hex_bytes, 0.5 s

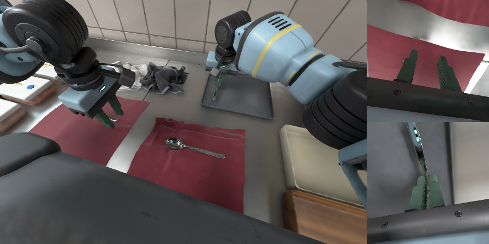R 142 351 453, 5 98 20, -96 -1 27, 7. L -189 288 221, 0 100 0, -29 0 -96, 35. Base. Head 17 54. Camera 393, 0 81 58, 100 0 0

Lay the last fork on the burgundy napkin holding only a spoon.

8538096F57E2801775FFA800800800800800800AE6800800800800800
